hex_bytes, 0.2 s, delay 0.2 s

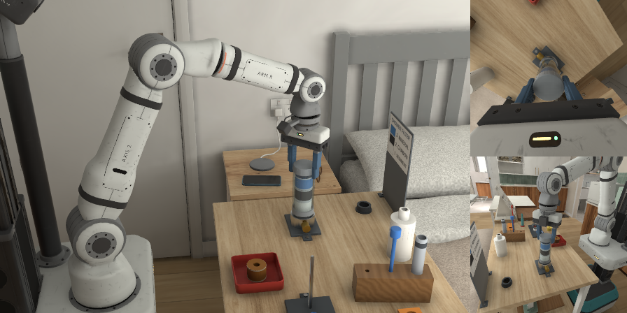R 156 663 1236, 0 100 0, -80 0 59, 55. Camera 1612, -1 45 89, 100 3 0

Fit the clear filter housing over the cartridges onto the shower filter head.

80580E8047F97FDD5A96C
